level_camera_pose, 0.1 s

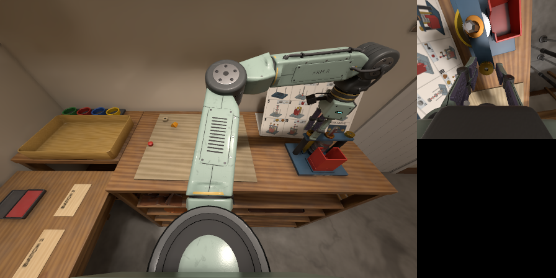R 398 376 371, 0 100 0, -28 0 -96, 38. Base. Head 0 49. Camera 1337, 0 75 66, 100 0 0
R599594343500600500472500404038 B500500500 E500500

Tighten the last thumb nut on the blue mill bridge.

R599594343500600500523500403038
